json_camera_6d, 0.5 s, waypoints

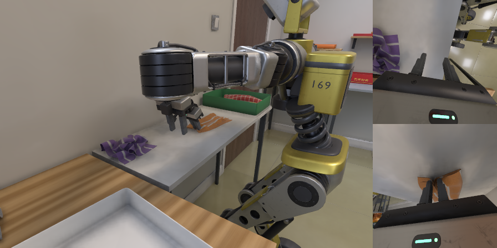R 50 12 1084, 36 66 66, -72 -25 64, 13. L -28 16 774, 14 84 52, 79 22 -57, 42. Base. Camera 413, 1 -94 -35
{"right": {"position": [0.050, 0.012, 1.084], "rotation": [-0.590, 0.708, -0.388, -0.724, -0.250, 0.643], "gripper": 0.013}, "left": {"position": [-0.028, 0.016, 0.774], "rotation": [0.595, -0.493, 0.635, 0.791, 0.216, -0.573], "gripper": 0.042}, "base": [0.000, 0.000, 0.000]}

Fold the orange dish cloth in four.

{"right": {"position": [0.051, 0.013, 1.084], "rotation": [-0.589, 0.709, -0.388, -0.724, -0.250, 0.643], "gripper": 0.007}, "left": {"position": [-0.028, 0.016, 0.774], "rotation": [0.595, -0.493, 0.635, 0.791, 0.216, -0.573], "gripper": 0.042}, "base": [0.000, 0.000, 0.000]}
